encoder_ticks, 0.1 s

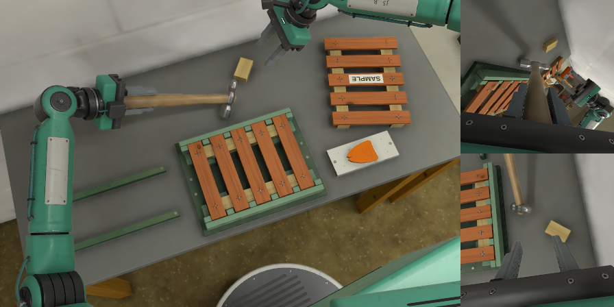R joints 93 44 -111 82 -58 53 -59, 684 -212 154, 6 50 -87, 99 -12 0, 48. L joints 50 26 -41 71 101 -77 49, 691 89 158, -5 -85 -52, 44 -48 75, 32. Torso joints 719. Base. Camera 198 132 1060, 30 -16 -94, -45 -89 0
3112,2543,785,2982,1385,2650,1382,48,2614,2339,1582,2858,3195,1168,2604,32,719,0,0,2048

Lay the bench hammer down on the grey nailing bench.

3112,2544,785,2982,1385,2650,1382,48,2621,2330,1581,2826,3207,1163,2686,22,719,0,0,2048
